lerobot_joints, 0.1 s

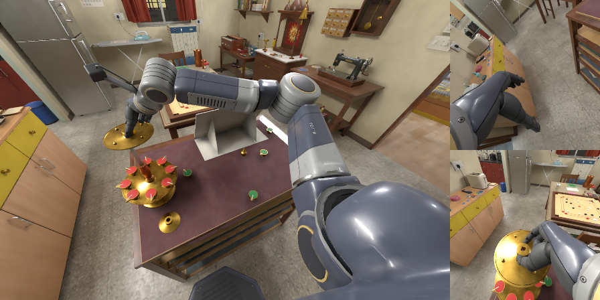R joints 20 105 -81 84 77 -59 84, 567 81 1163, 1 56 -83, 100 -2 1, 16, tips 16 25 124, 15 68 125, 7 45 63, -10 42 56, -22 42 51. L joints 88 60 -52 84 63 -83 -18, 429 557 984, 0 0 -100, -100 -9 0, 96, tips 15 12 123, 21 -106 124, 4 -106 125, -13 -107 122, -28 -104 102. Torso joints 582. Base. Head -25 45. Camera 108 -32 1446, 64 -30 -71, -42 -91 0
{"right_j1.pos": 19.6, "right_j2.pos": 105.0, "right_j3.pos": -80.7, "right_j4.pos": 83.7, "right_j5.pos": 77.0, "right_j6.pos": -58.9, "right_j7.pos": 84.4, "right_grip.pos": 17, "right_thumb_x.pos": 15.7, "right_thumb_y.pos": 25.5, "right_thumb_z.pos": 124.1, "right_index_x.pos": 14.6, "right_index_y.pos": 68.0, "right_index_z.pos": 125.1, "right_middle_x.pos": 6.6, "right_middle_y.pos": 45.4, "right_middle_z.pos": 62.7, "right_ring_x.pos": -10.1, "right_ring_y.pos": 42.5, "right_ring_z.pos": 56.0, "right_little_x.pos": -21.8, "right_little_y.pos": 41.5, "right_little_z.pos": 51.2, "left_j1.pos": 88.4, "left_j2.pos": 59.6, "left_j3.pos": -52.2, "left_j4.pos": 83.7, "left_j5.pos": 63.0, "left_j6.pos": -82.8, "left_j7.pos": -18.2, "left_grip.pos": 100, "left_thumb_x.pos": 15.1, "left_thumb_y.pos": 12.0, "left_thumb_z.pos": 123.1, "left_index_x.pos": 21.1, "left_index_y.pos": -105.7, "left_index_z.pos": 124.2, "left_middle_x.pos": 4.0, "left_middle_y.pos": -106.2, "left_middle_z.pos": 125.3, "left_ring_x.pos": -12.5, "left_ring_y.pos": -106.9, "left_ring_z.pos": 121.5, "left_little_x.pos": -28.1, "left_little_y.pos": -104.4, "left_little_z.pos": 102.2, "t1.pos": 581.8, "forward.pos": 0.0, "left.pos": 0.0, "turn_left.pos": 0.0, "pan.pos": -24.9, "tilt.pos": 44.9}

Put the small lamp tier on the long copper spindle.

{"right_j1.pos": 19.0, "right_j2.pos": 105.6, "right_j3.pos": -81.3, "right_j4.pos": 87.1, "right_j5.pos": 75.4, "right_j6.pos": -59.6, "right_j7.pos": 89.0, "right_grip.pos": 1, "right_thumb_x.pos": 19.2, "right_thumb_y.pos": 50.6, "right_thumb_z.pos": 116.1, "right_index_x.pos": 18.5, "right_index_y.pos": 44.4, "right_index_z.pos": 117.4, "right_middle_x.pos": 6.6, "right_middle_y.pos": 45.5, "right_middle_z.pos": 62.6, "right_ring_x.pos": -10.5, "right_ring_y.pos": 42.0, "right_ring_z.pos": 55.8, "right_little_x.pos": -21.2, "right_little_y.pos": 40.9, "right_little_z.pos": 51.8, "left_j1.pos": 88.3, "left_j2.pos": 59.8, "left_j3.pos": -52.1, "left_j4.pos": 83.7, "left_j5.pos": 63.0, "left_j6.pos": -82.9, "left_j7.pos": -18.0, "left_grip.pos": 100, "left_thumb_x.pos": 15.1, "left_thumb_y.pos": 12.0, "left_thumb_z.pos": 123.1, "left_index_x.pos": 21.1, "left_index_y.pos": -105.7, "left_index_z.pos": 124.2, "left_middle_x.pos": 4.0, "left_middle_y.pos": -106.2, "left_middle_z.pos": 125.3, "left_ring_x.pos": -12.5, "left_ring_y.pos": -106.9, "left_ring_z.pos": 121.5, "left_little_x.pos": -28.1, "left_little_y.pos": -104.4, "left_little_z.pos": 102.2, "t1.pos": 580.4, "forward.pos": 0.0, "left.pos": 0.1, "turn_left.pos": 0.0, "pan.pos": -24.9, "tilt.pos": 44.9}
